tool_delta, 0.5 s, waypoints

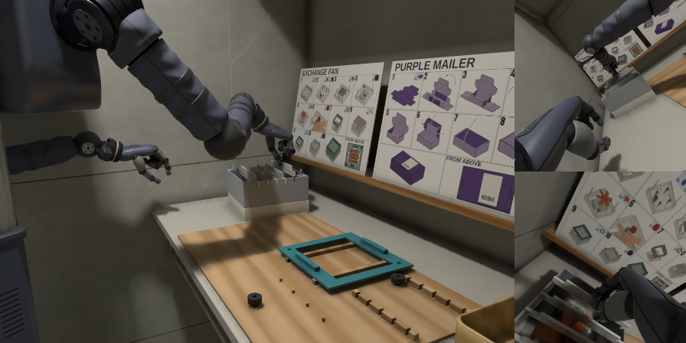R 69 244 1225, 11 99 5, 94 -12 31, 0, tips 15 42 124, 23 54 125, 6 54 125, -10 43 56, -22 42 51. L -288 259 1144, 46 85 26, -74 53 -42, 12, tips 15 -28 124, 15 -66 125, 6 -44 74, -10 -40 66, -21 -40 59. Base. Camera 1189, -1 22 98, 100 3 0

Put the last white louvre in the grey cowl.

R500499508500501500500t510549463i494472484m497475483r500499501l500500500 L500500500500500500499t500499500i500500500m500500500r500500500l500500500 B500500500
